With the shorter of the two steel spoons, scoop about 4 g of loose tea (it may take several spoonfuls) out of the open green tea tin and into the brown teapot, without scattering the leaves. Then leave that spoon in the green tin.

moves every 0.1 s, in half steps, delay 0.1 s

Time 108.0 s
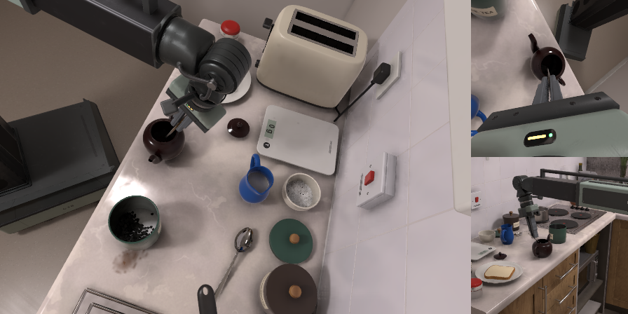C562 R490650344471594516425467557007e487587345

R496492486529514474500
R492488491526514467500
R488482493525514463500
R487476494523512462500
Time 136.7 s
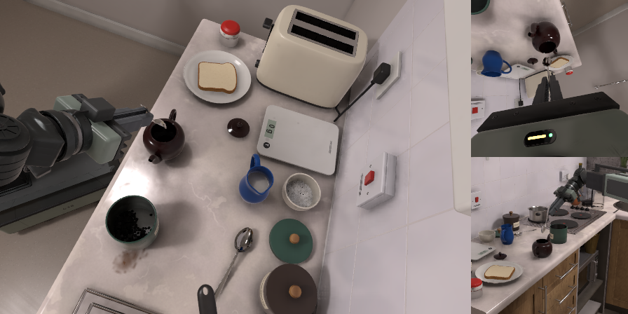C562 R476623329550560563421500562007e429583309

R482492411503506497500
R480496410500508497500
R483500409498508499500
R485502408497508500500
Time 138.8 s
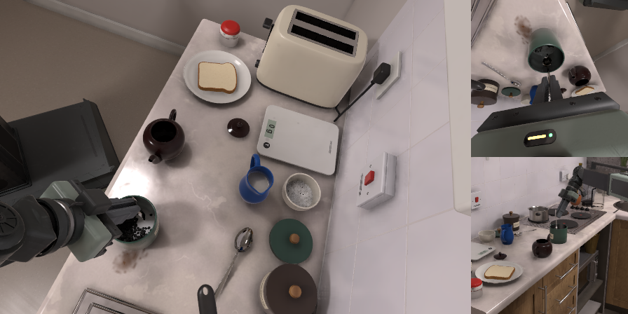C562 R474638290539583539429500571007e435583285

R530540530470500530500
R527532527472500529500
R514522514476500524500
R505514504479500519500
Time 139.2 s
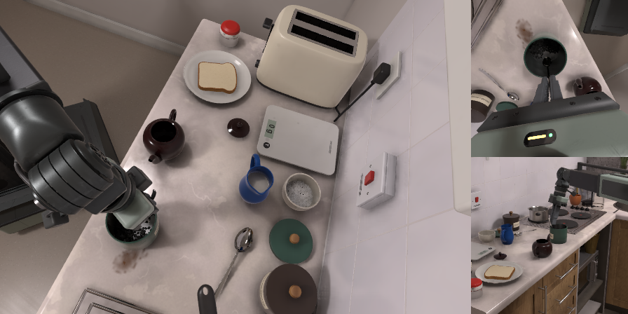C562 R480648296517597518429500571007e450583301

R502510501482500519500
R502506501483500517500
R502504501485500516500
R502502504487500513500
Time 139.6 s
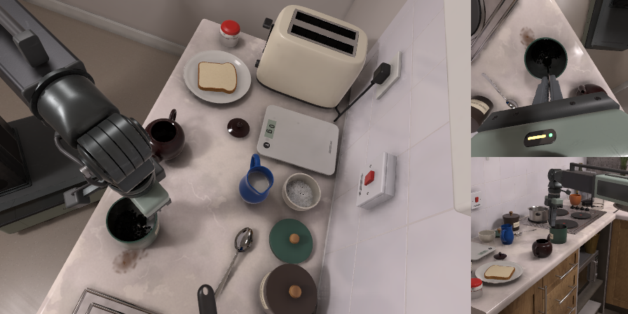C562 R480650296504600505430500571007e459583310

R502500504490500510500
R503500503492500507526
hold
hold
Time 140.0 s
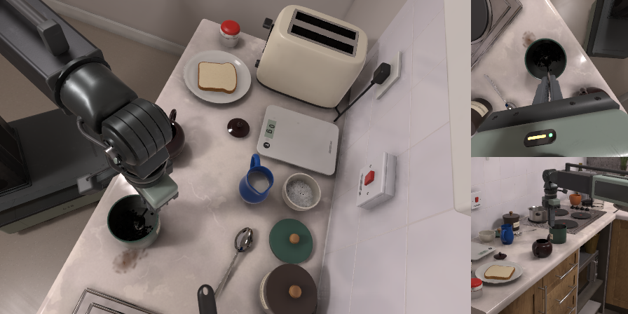C562 R481650297498600497430500571008e463583315

hold
hold
hold
hold
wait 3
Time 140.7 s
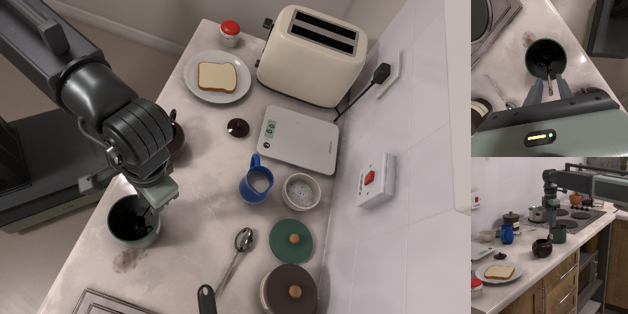C562 R481650297498600497430500571033e464583315

hold
R502498501495500506500
R503498505489500514500
R508494509481500521500
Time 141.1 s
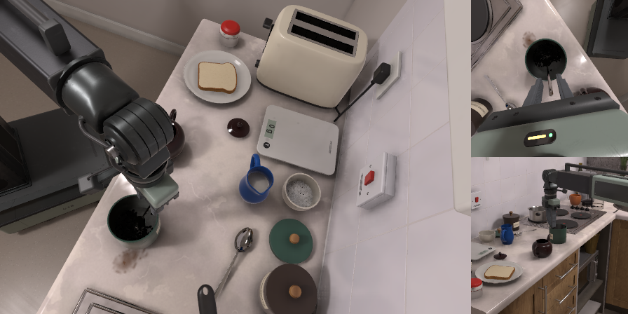C562 R481650297496600496430500571033e465583316

R511486512477500522500
R513480513474500525500
R513476513474500525500
R514470514476500527500
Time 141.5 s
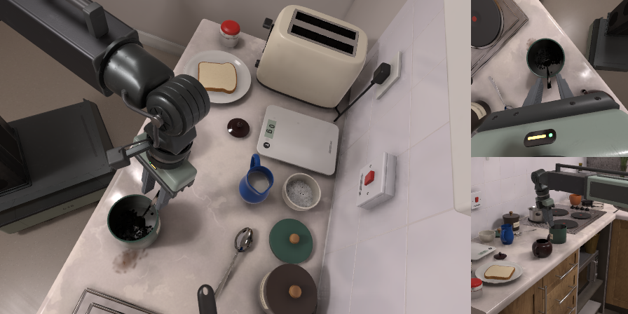C562 R483647299481596481430500571033e475583327

R516464515476500527528
R519460518474500525500
R519456518474500525540
R521450519473500527540
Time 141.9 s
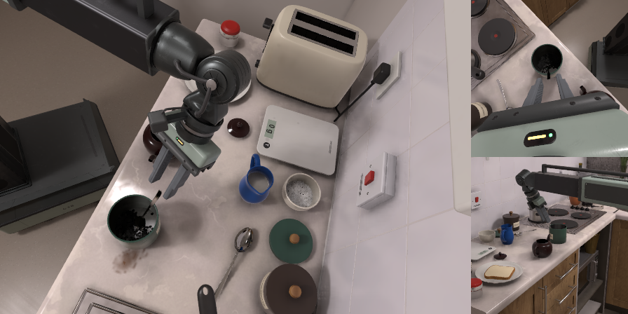C562 R486640302464586464430500571033e489582339

R522448520476500527540
R518454519480500522522
R513462513483500517500
R507478508
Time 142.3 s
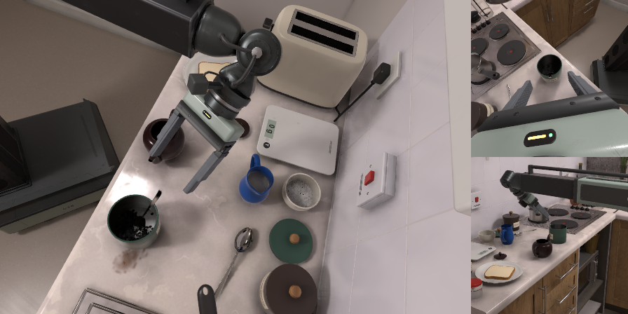C562 R491630306450571450429500571088e501582350

hold
hold
hold
hold
hold
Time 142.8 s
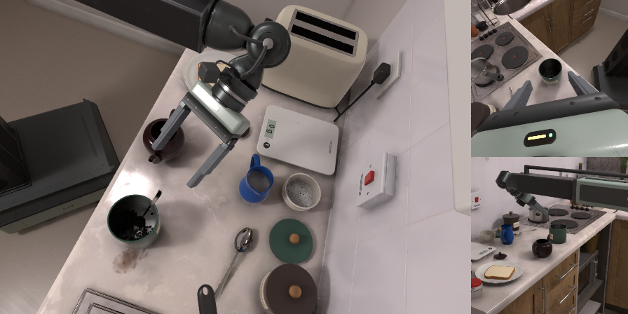C562 R491627307447567448429500571088e504582353

hold
hold
hold
hold
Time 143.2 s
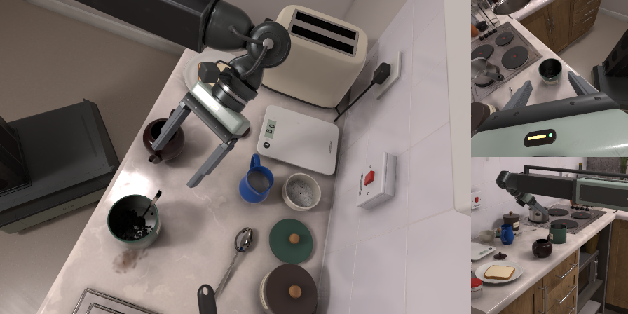C562 R491627307447567448429500571088e504582353

hold
hold
hold
hold
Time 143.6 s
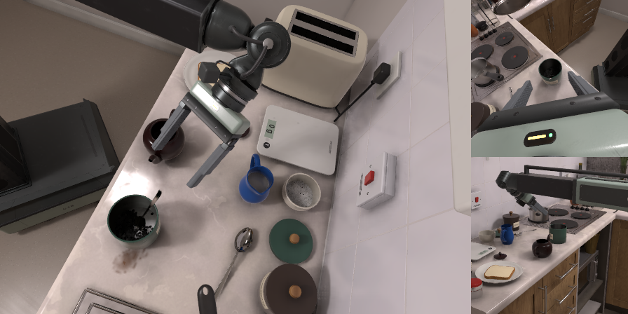C562 R491627307447567448429500571088e504582353

hold
hold
hold
hold
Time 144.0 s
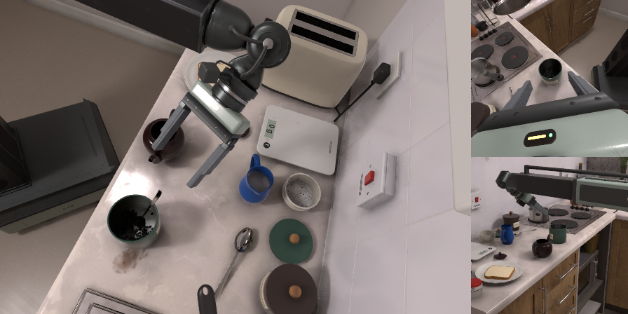C562 R491627307447567448429500571088e504582353

done
